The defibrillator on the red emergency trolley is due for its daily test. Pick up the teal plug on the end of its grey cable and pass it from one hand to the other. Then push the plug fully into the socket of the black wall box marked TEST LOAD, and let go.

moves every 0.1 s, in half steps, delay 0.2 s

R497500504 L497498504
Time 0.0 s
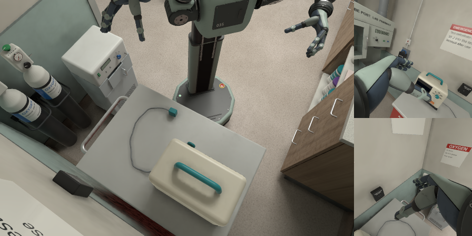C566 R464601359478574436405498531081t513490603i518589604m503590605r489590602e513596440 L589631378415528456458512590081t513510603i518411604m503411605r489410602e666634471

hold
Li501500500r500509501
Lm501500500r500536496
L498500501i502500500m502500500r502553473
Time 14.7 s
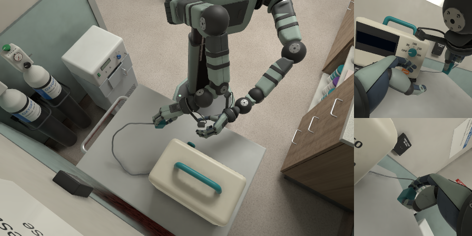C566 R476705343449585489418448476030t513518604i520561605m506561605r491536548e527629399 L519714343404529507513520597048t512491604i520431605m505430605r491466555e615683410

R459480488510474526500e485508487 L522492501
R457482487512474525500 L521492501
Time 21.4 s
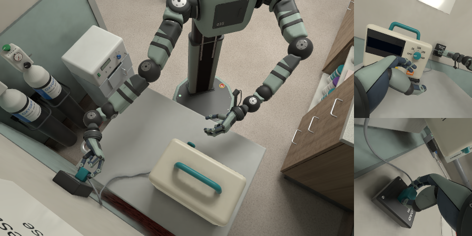C566 R413697294452496412588502452032t515517604i520563605m506562604r492534550e469684389 L525712343404529507513520597048t512491604i520431605m505430605r491466555e620681411

R504492505t499494500i500504500m500515503
R508494503t500499500m500514502
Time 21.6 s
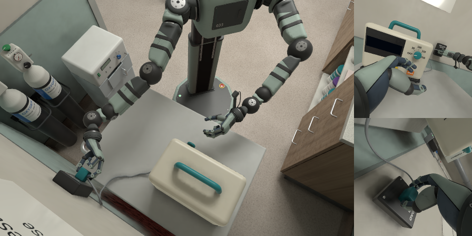C566 R412697294452496412588502452046t513509604i520571605m505564603r492534553e470684389 L525712342404529507513519597048t512491604i520431605m505430605r491466555e620681411

R508496507i500499500m500505500 L504498503
R512494521m500497500
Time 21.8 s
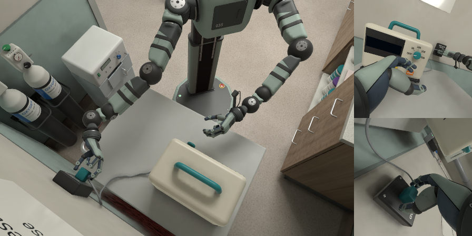C566 R413696293452496412588502452057t512505604i520573605m505575606r492533556e470684389 L525712343404529507513519597048t512491604i520431605m505430605r491466555e621681411

R520494537m500495500
R532496554m500496500e558498482
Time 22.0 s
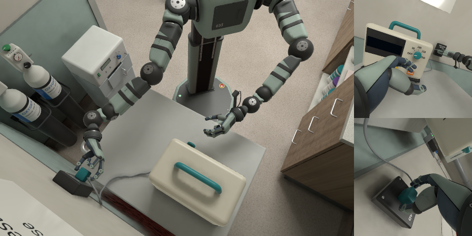C566 R413696294452496412588502452057t513506604i520573605m505578605r492533556e473683388 L525712342404529507513519597048t512491604i520431605m505430605r491466555e621681411

R542496566m500498500
R548496579
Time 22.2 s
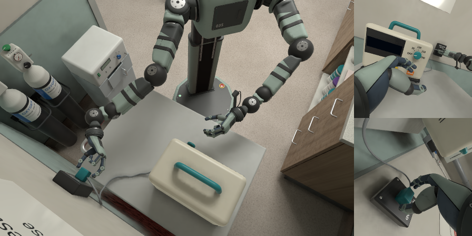C566 R416696299452496412588502452055t513506604i520573605m505574606r492533556e480683385 L525712343404529507513519597048t512491604i520431605m505430605r491466555e621681411

R550496583
R534498555
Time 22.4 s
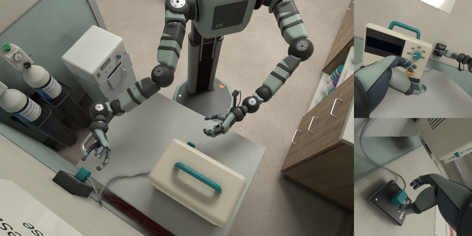C566 R421696306452496412588502452055t513506604i520573605m505573605r492533556e487678383 L525712343404529507513519597048t512491604i520431605m505430605r491466555e621681411

R512498521
hold
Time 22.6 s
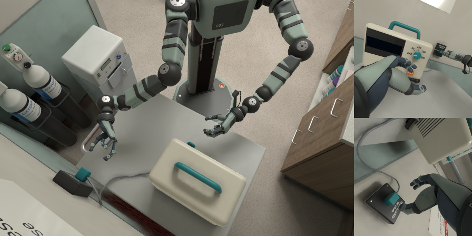C566 R426696314452496413587502451055t513506604i520573605m505573606r492533556e491673382 L525712343404529507513520597048t512491604i520431605m505430605r491466555e620681411

hold
hold
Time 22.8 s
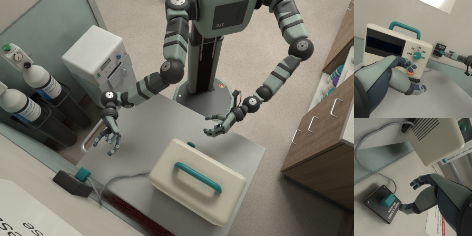C566 R426696315452496412588502452055t513506604i520573605m505573606r492533556e491673382 L525712343404529507513520597048t512491604i520431605m505430605r491466555e620681411

hold
R504496505
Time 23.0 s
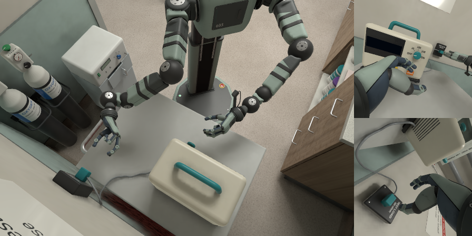C566 R426696315452496412588502452055t513506604i520573605m505573606r492533556e491673382 L525712342404529507513519597048t512491604i520431605m505430605r491466555e620681411

R504496505
hold
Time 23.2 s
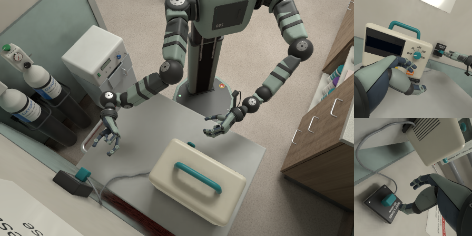C566 R426696315452496412588502452055t513506604i520573605m505573606r492533556e491672382 L525712343404529507513519597048t512491604i520431605m505430605r491466555e620681411

hold
hold
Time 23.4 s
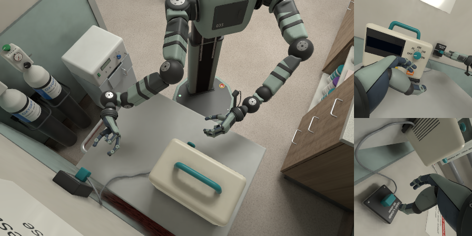C566 R426696315452496412588502452055t513506604i520573605m505573606r492533556e491672382 L525712343404529507513519597048t512491604i520431605m505430605r491466555e620681411

hold
hold
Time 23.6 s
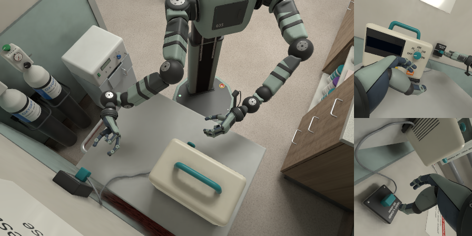C566 R426696315452496412588502452055t513506604i520573605m505573606r492533556e491672382 L525712343404529507513519597048t512491604i520431605m505430605r491466555e620681411

hold
hold
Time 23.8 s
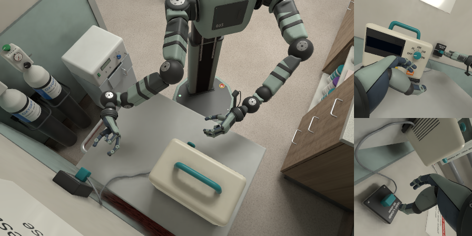C566 R426696315452496412588502452055t513506604i520573605m505573606r492533556e491672382 L525712343404529507513519597048t512491604i520431605m505430605r491466555e620681411

hold
hold
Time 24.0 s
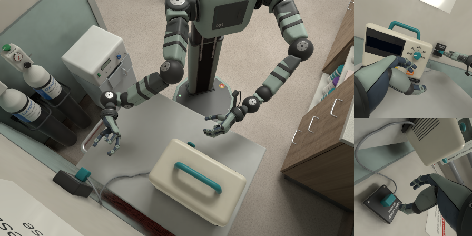C566 R426696315452496412588502452055t513506604i520573605m505573606r492533556e491672382 L525712343404529507513519597048t512491604i520431605m505430605r491466555e620681411

done
